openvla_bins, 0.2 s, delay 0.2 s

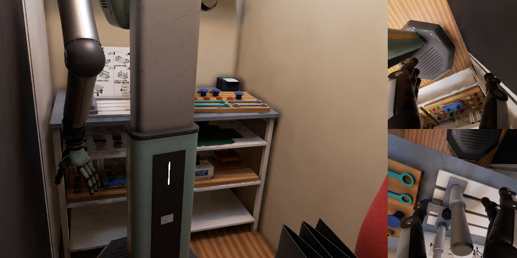R -208 -185 1553, -6 93 36, -76 19 -62, 112, tips 0 -63 149, 23 91 138, 0 66 148, -23 92 137. L -430 202 1176, -8 94 34, -97 -15 18, 126, tips 0 76 145, 23 -74 147, 0 -74 147, -23 -74 147. Base. Camera 1301, 6 -93 -35

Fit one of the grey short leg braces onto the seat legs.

128 119 124 128 128 128 249 128 132 128 128 128 128 128 122 128 128 128 128 128 128 128 128 128 128 255 128 128 128 128 128 128 128 128 128 128 128 128 128 128 128
